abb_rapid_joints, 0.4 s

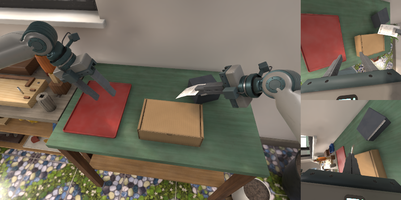R joints 79 34 -64 83 103 -62 59, 752 -56 183, 23 75 -62, -18 -59 -79, 0. L joints 100 61 -83 112 105 -77 70, 583 257 190, 20 -38 -90, 25 -87 42, 70. Torso joints 548. Camera 275 -91 665, 57 29 -77, 42 -91 -3
T_ROB_R: MoveAbsJ [78.9,34.1,-63.7,83.0,102.6,-62.2,59.4], vmax, fine, tool0;
T_ROB_R: g_MoveTo 0.0;
T_ROB_L: MoveAbsJ [100.0,60.8,-83.3,112.3,104.5,-77.0,69.8], vmax, fine, tool0;
T_ROB_L: g_MoveTo 70.3;
Set_torso [547.7];

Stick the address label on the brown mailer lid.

T_ROB_R: MoveAbsJ [78.7,28.5,-61.7,77.4,113.6,-74.8,40.5], vmax, fine, tool0;
